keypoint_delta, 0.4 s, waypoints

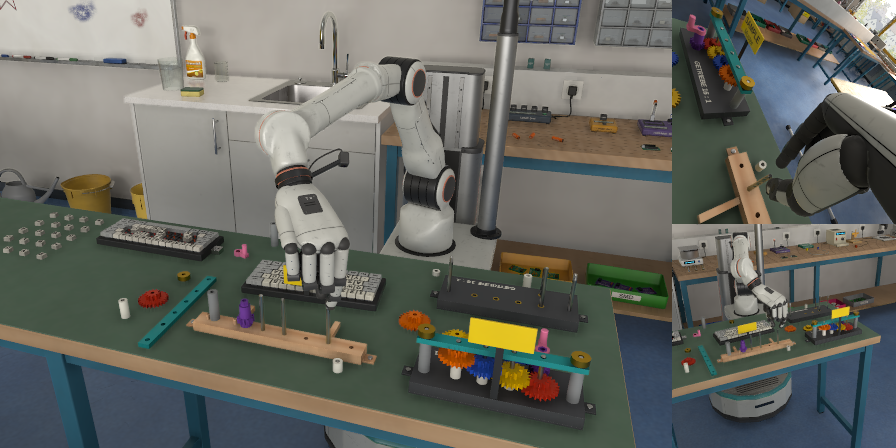R -20 539 889, 1 100 -5, 40 -5 -92, 6, tips 22 47 177, 22 86 178, 9 62 105, -14 57 94, -30 56 84. Base. Camera 1513, 0 41 91, 100 0 0

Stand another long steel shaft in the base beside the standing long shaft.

R503531498499501507502501498t500500500i500500500m500500500r500500499l500500500 B500500500
